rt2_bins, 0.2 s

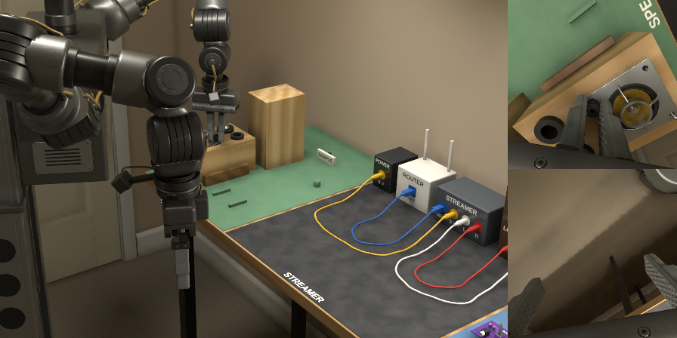R 259 -627 1072, 0 0 -100, 0 100 0, 110. L 387 197 915, 0 0 -100, -93 36 0, 14. Camera 227 -1757 1782, 12 89 -44, 99 -13 0

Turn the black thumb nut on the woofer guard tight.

0 128 128 128 128 128 128 0 128 128 128 128 128 39 254
